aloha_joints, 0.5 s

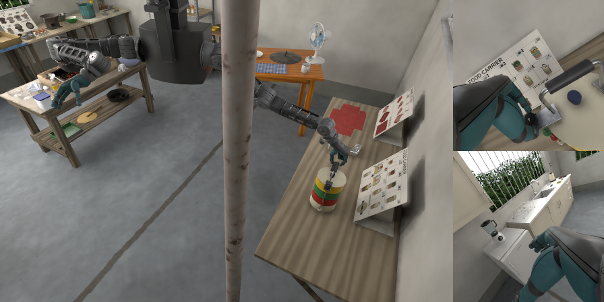R joints 98 69 -90 140 -141 103 -11, 503 -286 648, 81 17 -55, 13 -98 -12, 96, tips 15 -12 123, 21 106 124, 4 106 125, -13 107 122. L joints -19 38 64 57 25 -48 14, 119 900 235, 1 1 -100, -19 -98 -1, 17, tips 15 -24 125, 16 -67 126, 7 -44 71, -10 -42 62. Torso joints 604. Base. Camera 1248 593 1219, -72 -19 -66, -25 97 -1
[-0.331, 0.655, 1.119, 0.996, 0.438, -0.833, 0.241, 0.18, 0.015, -0.024, 0.125, 0.016, -0.067, 0.126, 0.007, -0.044, 0.071, -0.010, -0.042, 0.062, 1.710, 1.205, -1.574, 2.451, -2.463, 1.795, -0.192, 1.00, 0.015, -0.012, 0.123, 0.021, 0.106, 0.124, 0.004, 0.106, 0.125, -0.013, 0.107, 0.122, 0.604, 0.000, 0.000, 0.000]

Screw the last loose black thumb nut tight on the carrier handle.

[-0.331, 0.655, 1.119, 0.996, 0.438, -0.834, 0.241, 0.00, 0.014, -0.038, 0.122, 0.017, -0.053, 0.123, 0.007, -0.044, 0.070, -0.010, -0.042, 0.062, 1.710, 1.205, -1.573, 2.451, -2.463, 1.795, -0.192, 1.00, 0.015, -0.012, 0.123, 0.021, 0.106, 0.124, 0.004, 0.106, 0.125, -0.013, 0.107, 0.122, 0.604, 0.000, 0.000, 0.000]
